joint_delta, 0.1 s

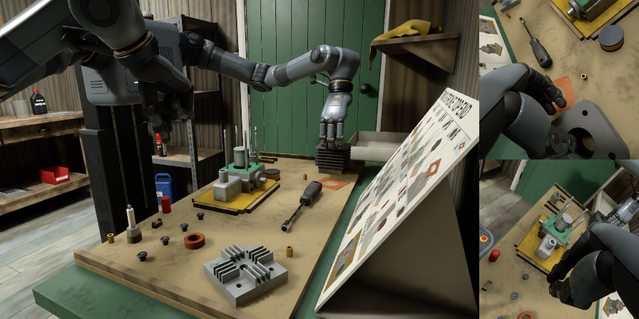R joints 16 63 1 114 106 -97 -55, 463 -289 215, 0 0 -100, -5 100 0, 0, tips 14 38 123, 24 48 124, 6 44 69, -13 42 61. L joints 50 43 -39 82 78 -87 -50, 618 196 117, -1 30 -96, -5 95 30, 38, tips 17 -19 124, 26 -74 125, 6 -74 124, -15 -74 121. Torso joints 671. Base. Camera 848 -650 301, -53 81 -26, 84 54 -5

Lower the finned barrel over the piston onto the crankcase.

Rt500503499i500502500m500500500r500500500 L498499499499498503498499t500499500i500500500m500500500r500500500 B500500500
